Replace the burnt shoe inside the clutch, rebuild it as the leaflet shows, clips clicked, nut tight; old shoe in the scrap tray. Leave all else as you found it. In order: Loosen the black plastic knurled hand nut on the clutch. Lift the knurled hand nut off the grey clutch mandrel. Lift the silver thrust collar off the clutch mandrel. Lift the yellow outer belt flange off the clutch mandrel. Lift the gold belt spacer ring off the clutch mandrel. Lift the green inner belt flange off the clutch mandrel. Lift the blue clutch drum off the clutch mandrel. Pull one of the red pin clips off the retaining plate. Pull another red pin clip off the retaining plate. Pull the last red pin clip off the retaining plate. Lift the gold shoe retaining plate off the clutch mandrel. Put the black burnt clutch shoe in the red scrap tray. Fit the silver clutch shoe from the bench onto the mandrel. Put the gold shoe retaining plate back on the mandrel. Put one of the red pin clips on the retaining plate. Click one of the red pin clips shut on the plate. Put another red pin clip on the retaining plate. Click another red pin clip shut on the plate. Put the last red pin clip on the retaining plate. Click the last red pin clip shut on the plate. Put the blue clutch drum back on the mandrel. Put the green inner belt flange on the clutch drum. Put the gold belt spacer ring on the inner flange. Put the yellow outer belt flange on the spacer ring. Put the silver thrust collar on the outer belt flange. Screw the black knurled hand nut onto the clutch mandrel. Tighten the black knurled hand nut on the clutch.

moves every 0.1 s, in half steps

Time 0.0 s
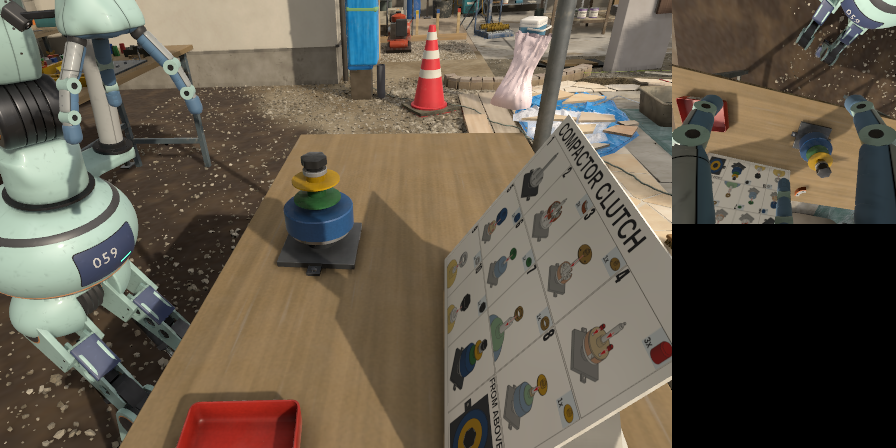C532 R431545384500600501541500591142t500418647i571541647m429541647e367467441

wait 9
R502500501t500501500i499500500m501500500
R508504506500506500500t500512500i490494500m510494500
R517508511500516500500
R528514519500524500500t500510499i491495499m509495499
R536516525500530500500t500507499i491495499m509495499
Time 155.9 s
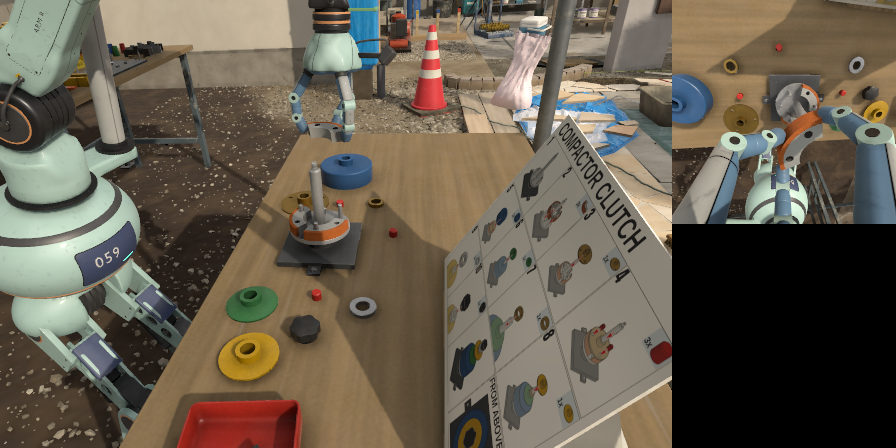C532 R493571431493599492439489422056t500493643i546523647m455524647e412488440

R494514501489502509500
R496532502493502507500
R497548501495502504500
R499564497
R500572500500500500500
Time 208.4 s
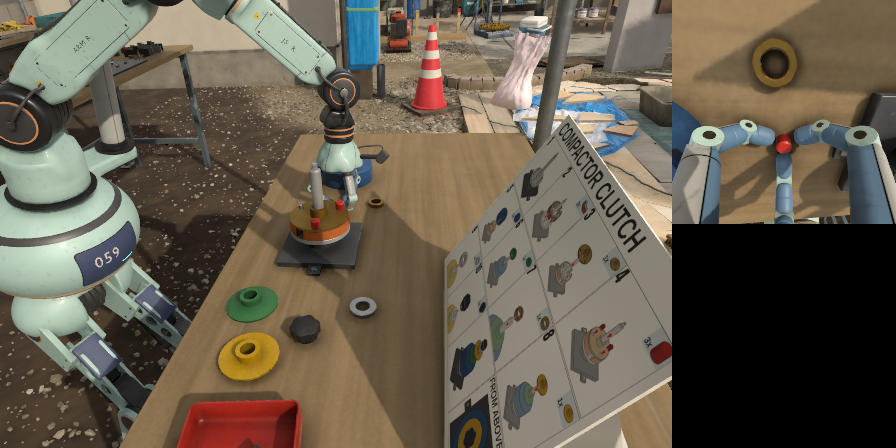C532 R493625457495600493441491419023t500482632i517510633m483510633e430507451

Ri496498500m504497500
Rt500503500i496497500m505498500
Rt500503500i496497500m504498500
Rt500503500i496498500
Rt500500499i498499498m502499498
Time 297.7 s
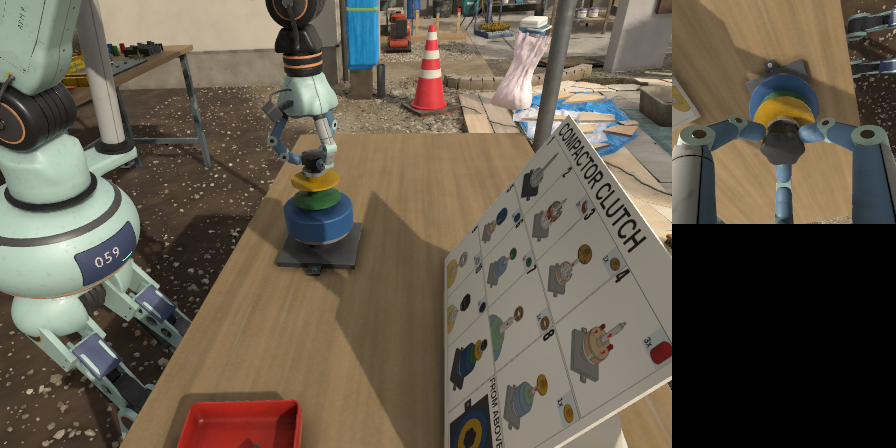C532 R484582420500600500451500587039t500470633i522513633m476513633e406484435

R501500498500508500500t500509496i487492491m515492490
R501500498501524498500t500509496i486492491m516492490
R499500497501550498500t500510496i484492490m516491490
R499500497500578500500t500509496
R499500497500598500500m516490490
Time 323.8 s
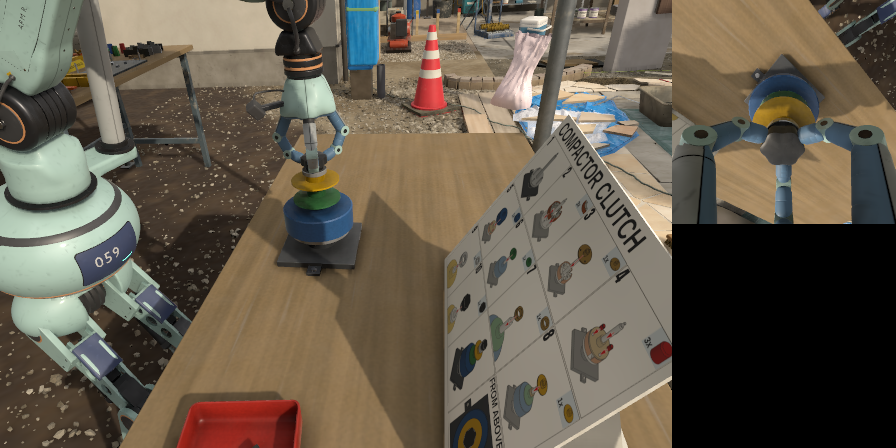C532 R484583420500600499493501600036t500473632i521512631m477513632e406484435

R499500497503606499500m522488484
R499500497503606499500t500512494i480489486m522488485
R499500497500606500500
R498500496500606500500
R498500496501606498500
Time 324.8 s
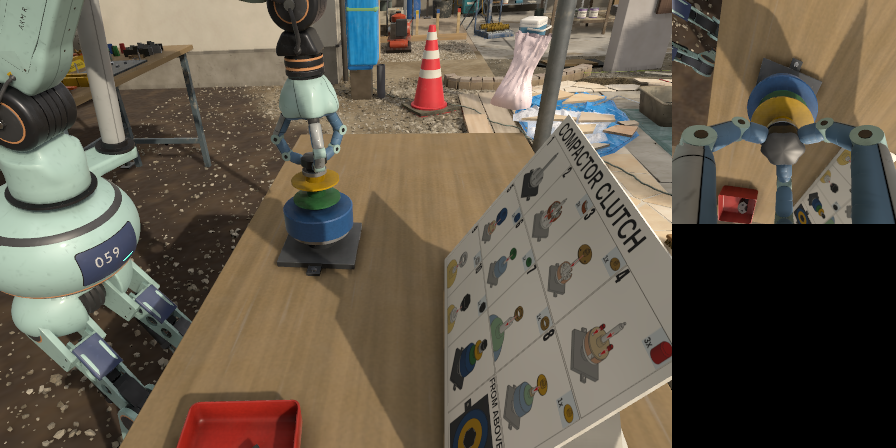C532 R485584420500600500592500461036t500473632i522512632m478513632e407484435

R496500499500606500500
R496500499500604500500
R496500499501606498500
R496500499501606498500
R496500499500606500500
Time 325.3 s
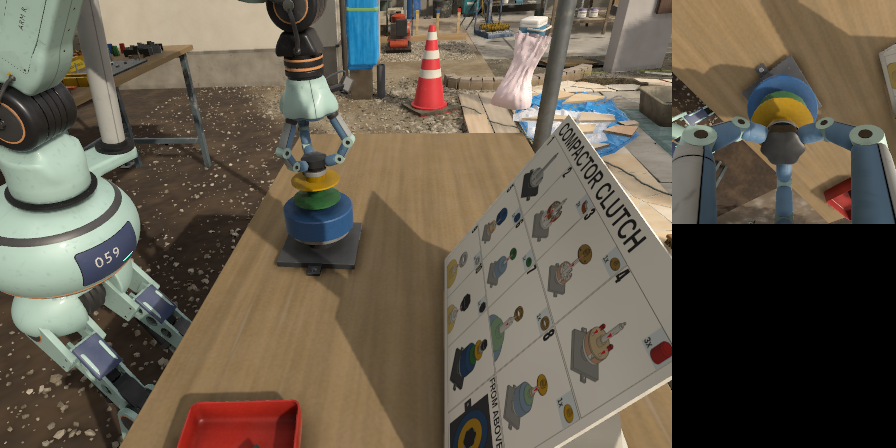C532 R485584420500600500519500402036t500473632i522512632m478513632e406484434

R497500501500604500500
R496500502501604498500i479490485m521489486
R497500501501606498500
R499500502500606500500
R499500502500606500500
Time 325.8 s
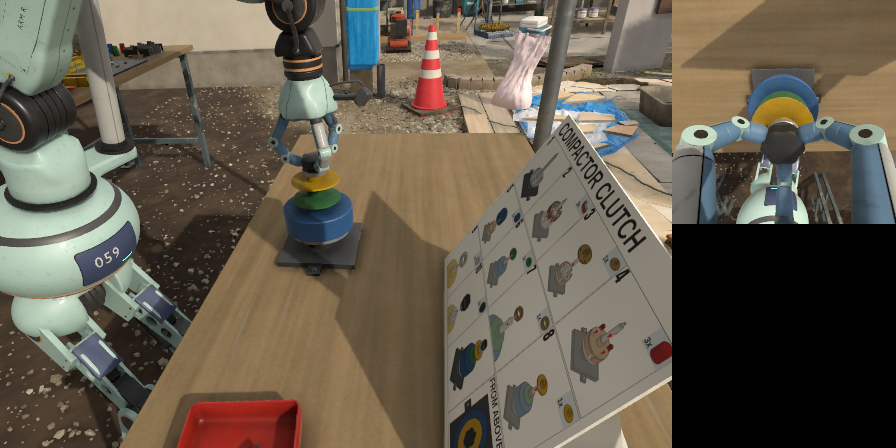C532 R484584420500600500430500429036t500473632i523511632m479513632e406484435

R499500502500590500500
R500500500500564500500
R500500500500546500500i476493485m518486486
R501500498500540500500
R501500498501540498500i475495485m516484487
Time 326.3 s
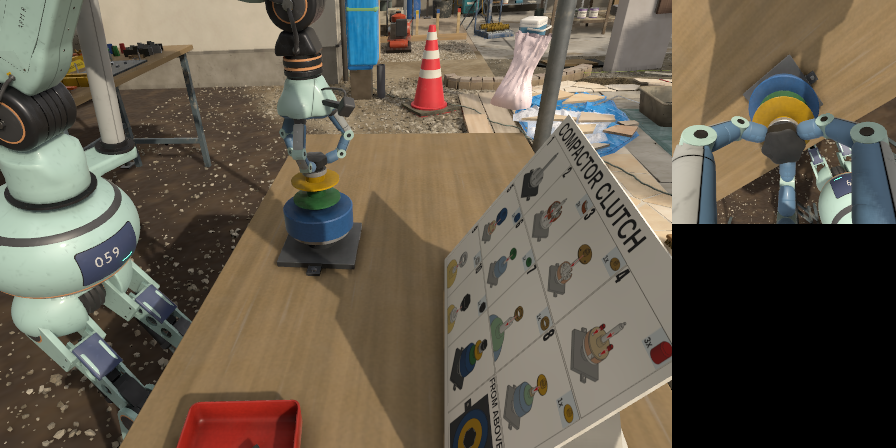C532 R484584420500600499402500479037t500472633i525509632m481516632e406484435

R501500498501540498500
R501500498502532501500i474497484
R501500498502518501500m515482486
hold
Ri473499484m515480486
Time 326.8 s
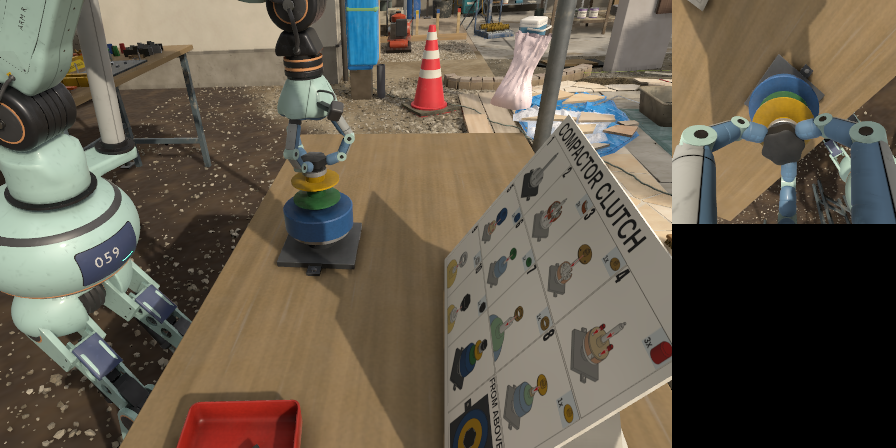C532 R484583420500600500400500499037t500473632i525507632m481518632e406484435

R500500500
Rt500507497i485498493m510491494
Rt500501500i500499500m501500500
Rt500498500i502501500m498501500
R500500500498502499500t500496500i504502500m496502500
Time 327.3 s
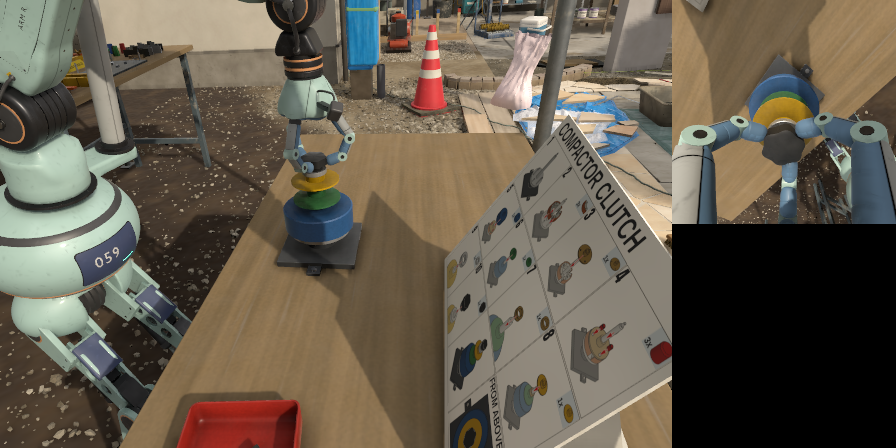C532 R484583420500600500400500500040t500471633i526507632m480519633e406484434

Rt500493502i506506502m492502502
Rt500494503i504508503m491500503
Rt500498502m494498502
Ri500504501
R500500500500492500500i499502500m499498500
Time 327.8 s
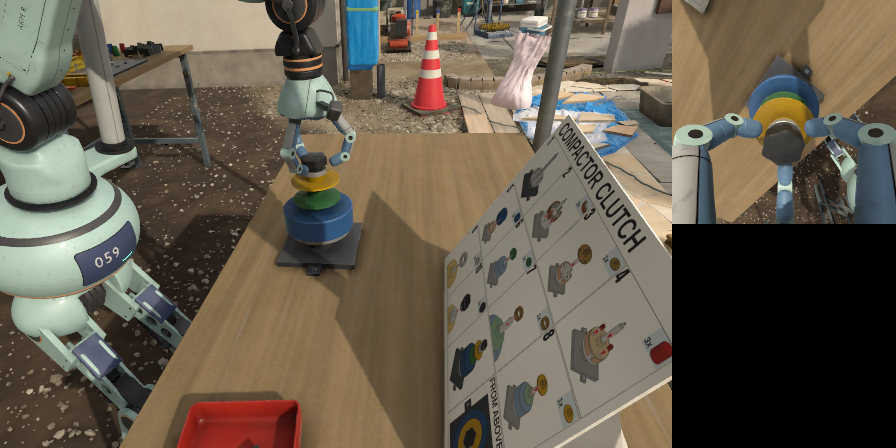C532 R484583420500600500400500500052t500466635i530516635m471518635e406484435

R500500500500478500500
R500498500500454500500
R500498500500428500500
R500500500500412500500
R500500500499410502500
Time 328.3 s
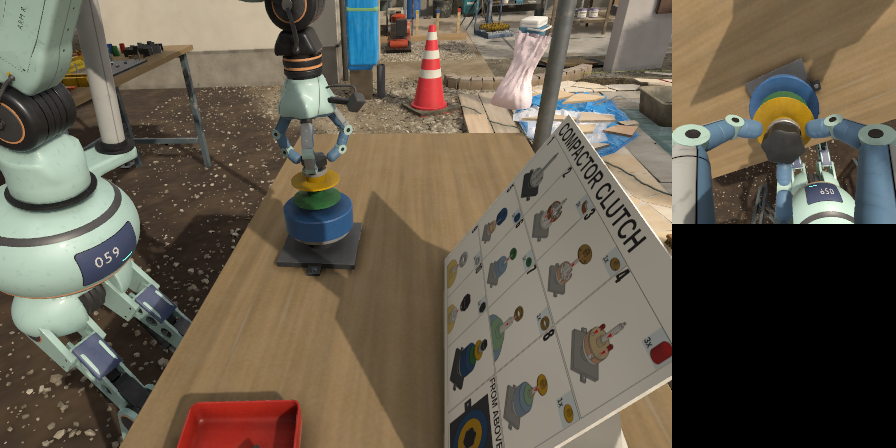C532 R484583420500600500417500444052t500466635i530516635m471517635e406484435

R500500500499406502500
R500500500500406500500
R500500500500408500500
R498500499498408499500
R500500500498406499500
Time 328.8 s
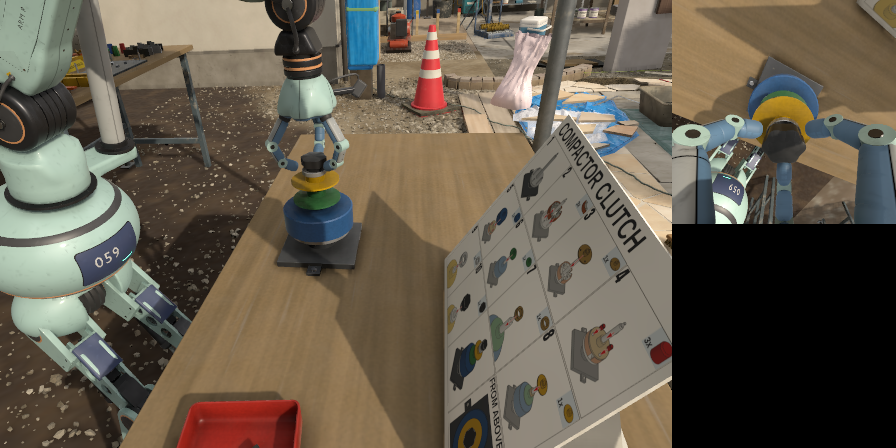C532 R484583420500600500490500401052t500466635i530516635m471517635e406484435

R500500500500408500500
R500500500499408502500
R500500500499408502500
R500500500500430500500
R500500500500466500500
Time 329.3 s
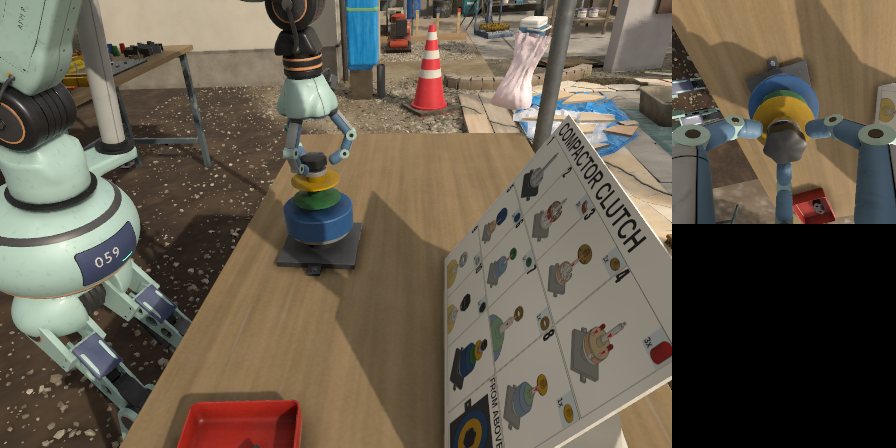C532 R484583420500600500560500420052t500466635i530516635m471517635e406484435

hold
hold
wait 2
Rt500511498i490495498m510494498
Rt500507497i490495496m509494496
Rt500501498i497499498m502499498
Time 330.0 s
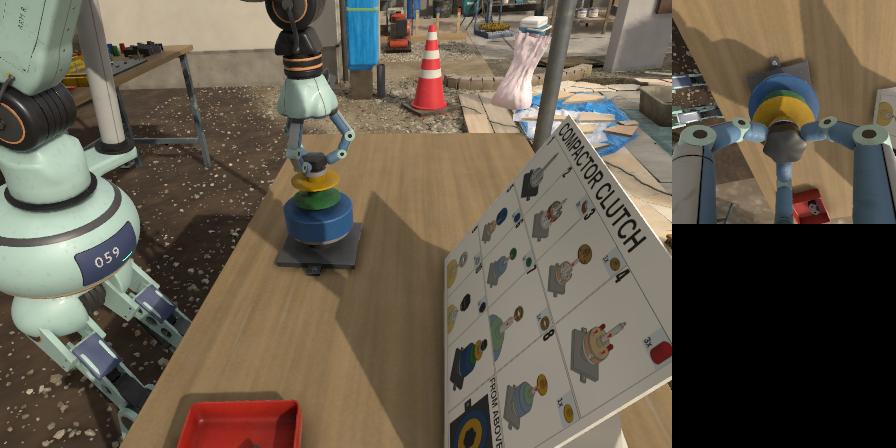C532 R484583420500600500561500421039t500472634i525514634m476514633e406484435

Rt500497500i494497497m505497497
Rt500509495i481489488m519489488
Rt500521488i470483475m529483475
Rt500522486i468482470m531482471
Rt500520489i470484475m529484475
R499498502500508500500t500518490i471485477m527485477
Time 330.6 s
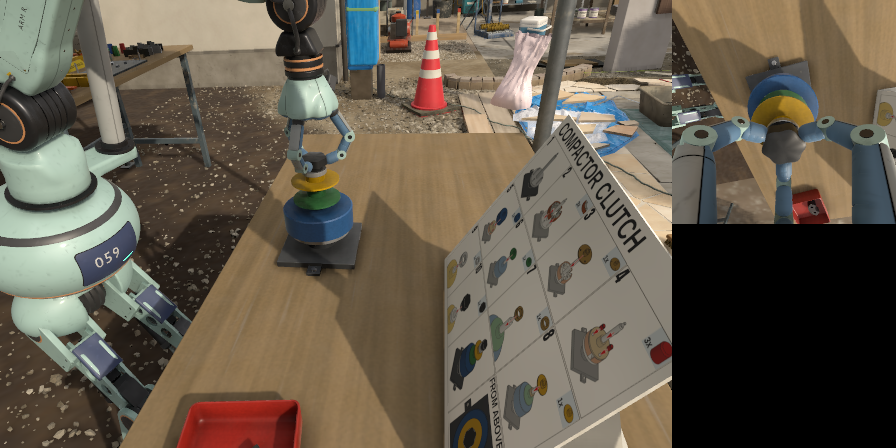C532 R484583420500600500561500421037t500473632i523512632m478512632e406484435

R499498502500524500500t500517491i473486479m526485479
R499498502500534500500t500516492i473487480m525486481
R499498502500538500500t500515492i473489481m523485482
R499498502498532499500t500514492i473491482m521484483
R499498502498518499500t500513493i473493483m519483484
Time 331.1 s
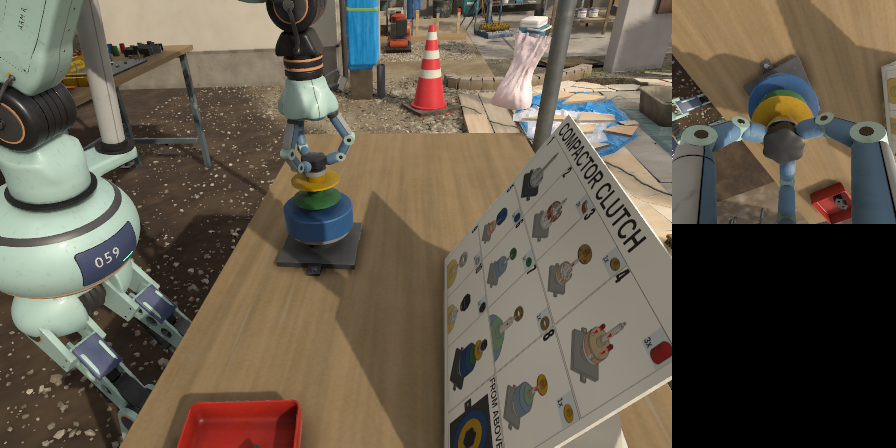C532 R484583419500600500540500408037t500473633i526508632m481516632e406484434

Ri473495484m517482485
Rt500512494
Ri474496485m516482486
R499498502500510500500m515482486
R499498502501524498500
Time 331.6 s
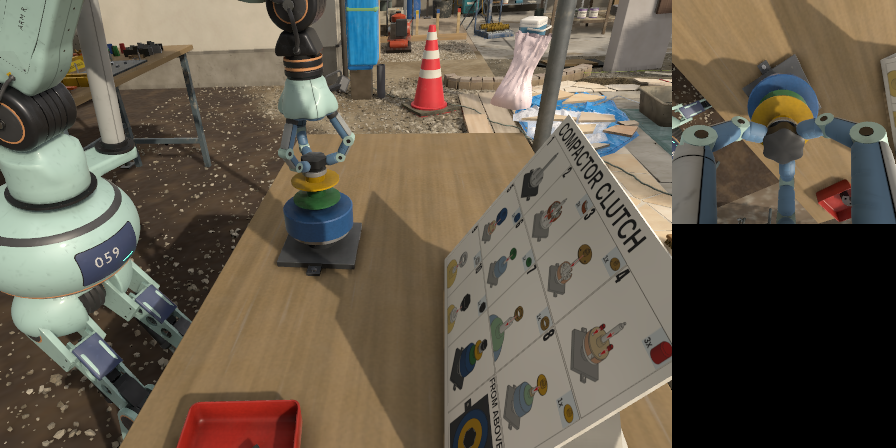C532 R484583419500600500534500406036t500473633i525508632m481515632e406484435

R499498502501528498500t500511494i474498485
R498498503500518500500
Ri474499486m513480487
Rt500511495
hold
R499498502500512500500i474500486m512479486
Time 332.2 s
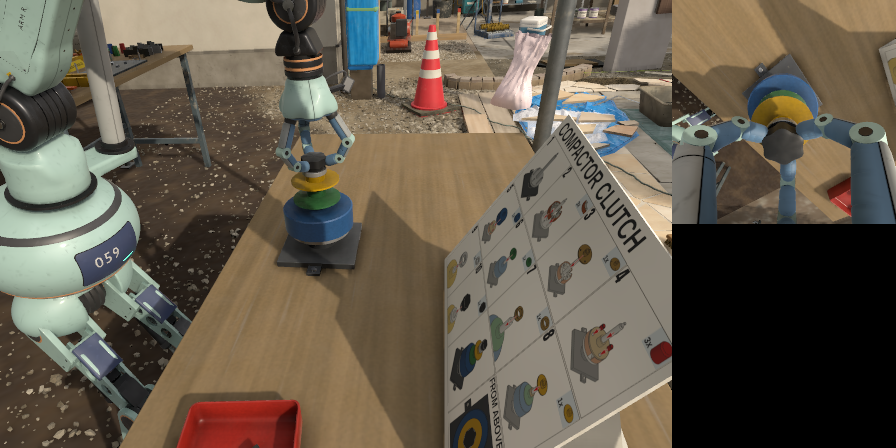C532 R484583419500600500525500403036t500473633i525508632m481516632e406484435

R499498502500528500500
R498498503500530500500i475502487m511478487
hold
hold
Rt500510495i475503487m510477487
hold
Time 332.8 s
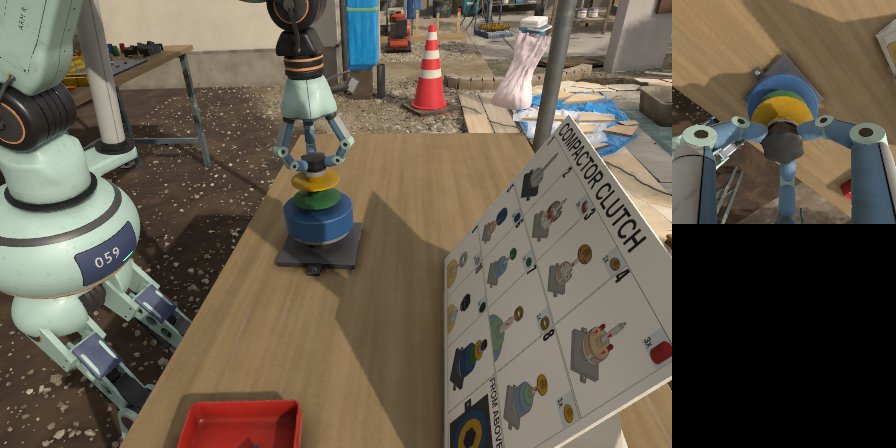C532 R484583419500600500513500401036t500472633i524510632m481516632e406484435

Rt500505498i487500495m506488495
Rt500501500i500499500m501500500
Rt500498500i502500500m499502500
R499500502500506500500t500496500i503501500m497502500
Rt500493502i508506505m489504505
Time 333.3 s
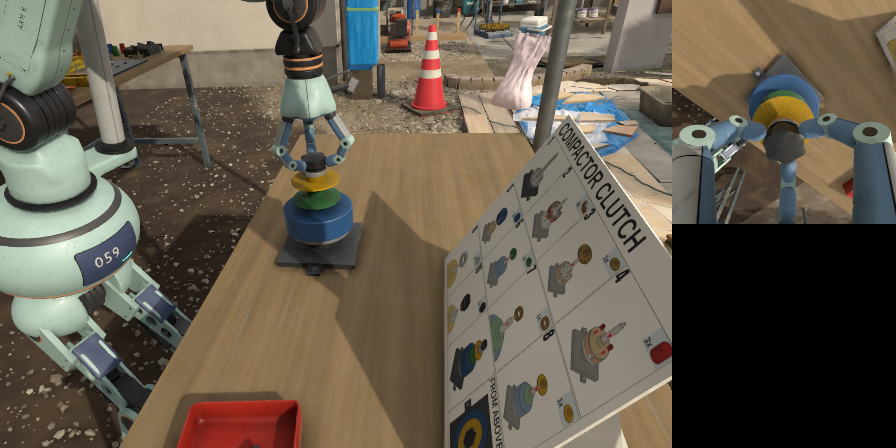C532 R484583420500600500510500401043t500469633i527511633m479518633e406484435

Rt500489509i518514514m477509514
Rt500484512i516513513m481507513
Ri508508507m489503507
Rt500494505
Rt500499501i498500500
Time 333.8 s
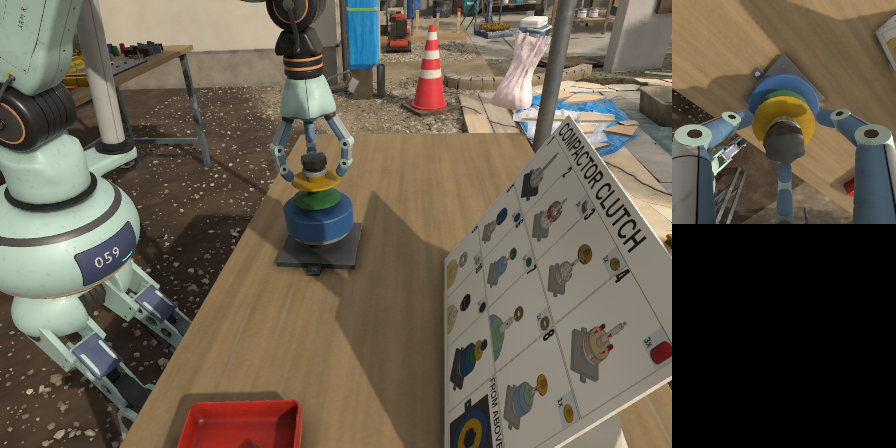C532 R484583420500600500510500400081t500453647i543524647m459525646e406484435

Rm500499500
Rt500499500
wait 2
R500492500
R500480500
R500462500
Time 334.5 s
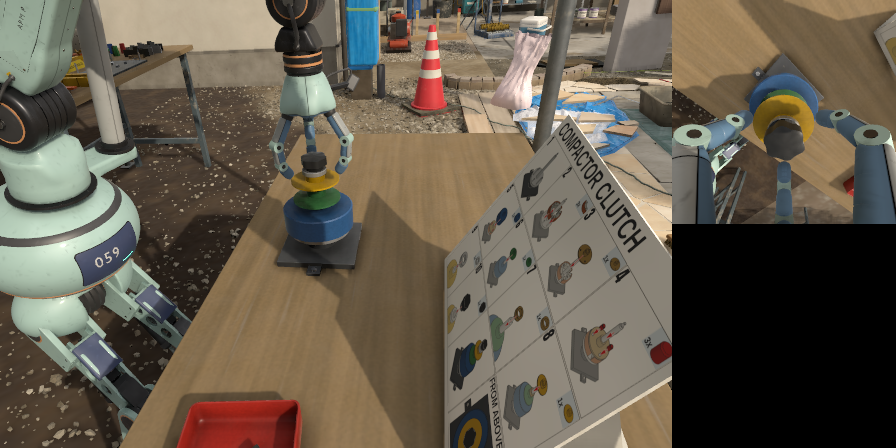C532 R484581420500600500510500400080t500452647i542524647m458524646e406484435

R500444500
R497432501
R494424501500498500500
R479424505500490500500
R454432510500480500500
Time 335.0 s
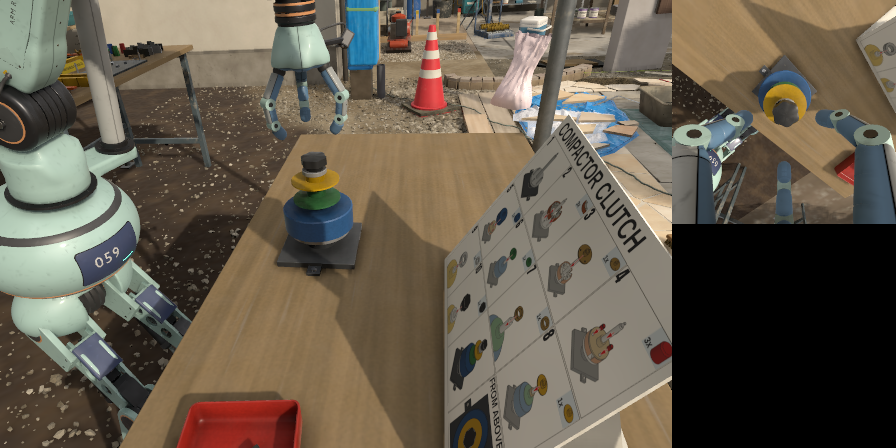C532 R482563420500600500513500401080t500452647i542524647m458524646e399479436

R432444514500472500500
R421454517500466500500
R420462518500464500500
R420466518499464502500
R426470517501468503500
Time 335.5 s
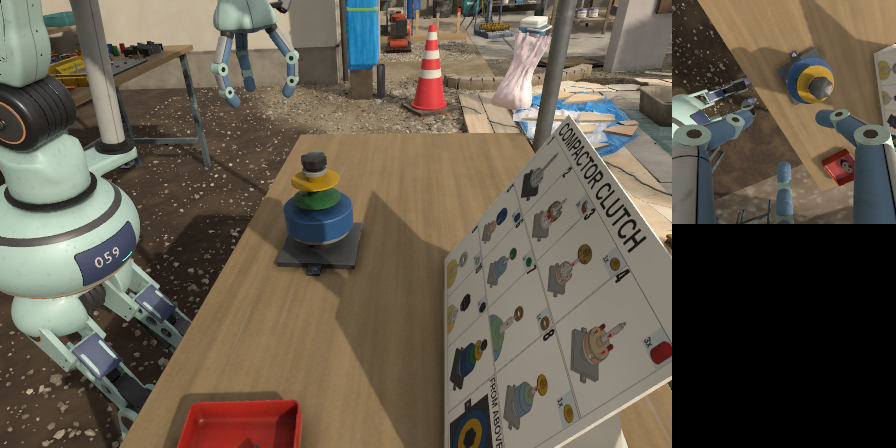C532 R464552424501600500539499408080t500452647i542524647m458524646e377470440

R435472514501472503500
R450478510501478503500
R467486506499486502500
R482492505500492500500
hold
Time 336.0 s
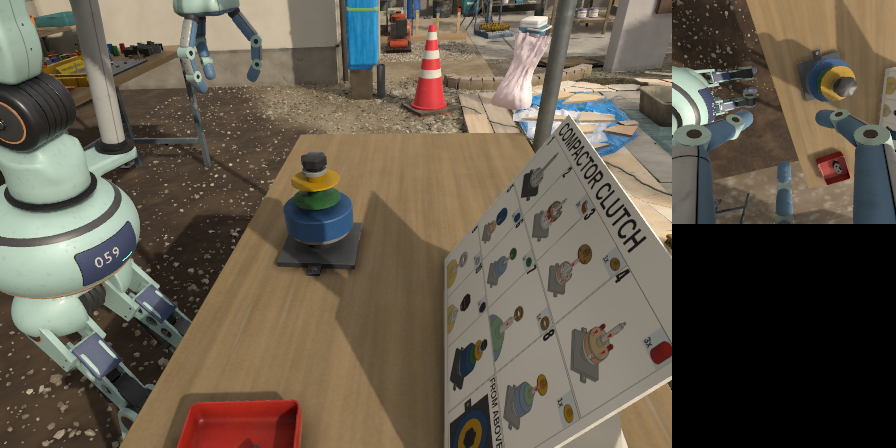C532 R450546427501600499557499418080t500452647i542524647m458524646e365467442

hold
hold
hold
hold
hold
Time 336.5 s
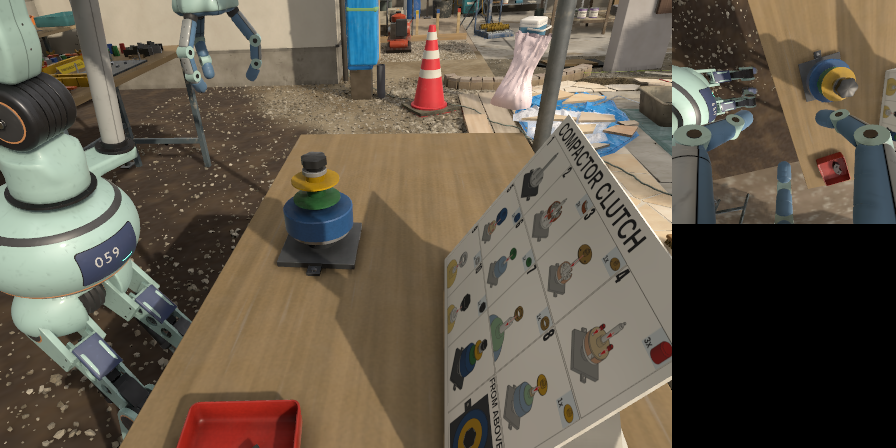C532 R450545427500600500558500419080t500452647i542524647m458524646e365467442

hold
hold
hold
hold
hold
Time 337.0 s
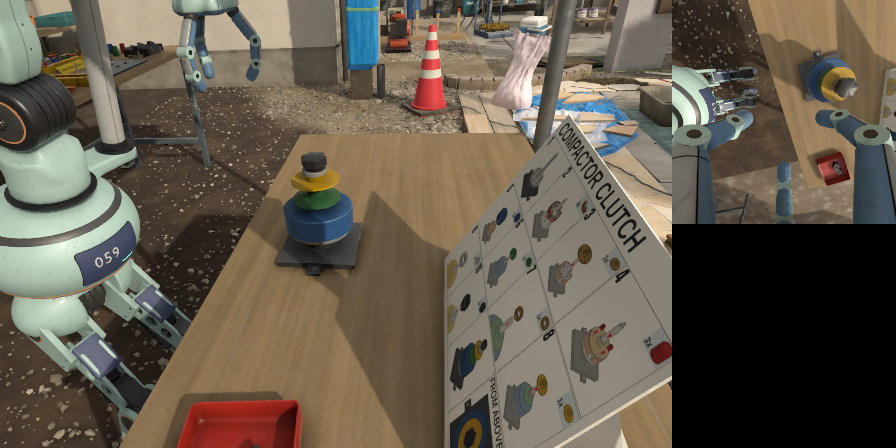C532 R450545427500600500558500419080t500452647i542524647m458524646e365467442

done
